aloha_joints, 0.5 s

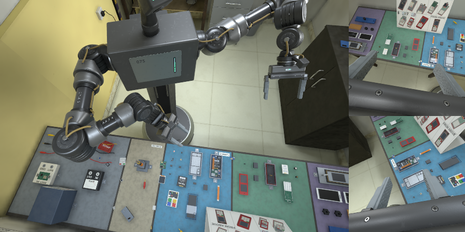R joints 95 11 -89 134 -68 -39 -30, 424 58 354, 43 60 -68, 83 -55 4, 60. L joints 55 112 -20 144 -66 7 -60, 369 473 504, 71 -5 -70, -26 -94 -20, 110. Torso joints 857. Base. Camera 644 2 1113, -40 5 -91, 17 98 -3
[0.961, 1.947, -0.347, 2.505, -1.143, 0.124, -1.049, 1.00, 1.656, 0.192, -1.557, 2.344, -1.188, -0.680, -0.530, 0.55, 0.857, 0.000, 0.000, 0.000]

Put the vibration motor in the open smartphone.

[0.962, 1.948, -0.349, 2.505, -1.143, 0.124, -1.050, 1.00, 1.344, 0.180, -1.682, 2.131, -1.087, -0.911, -0.727, 0.55, 0.857, 0.000, 0.000, -0.001]
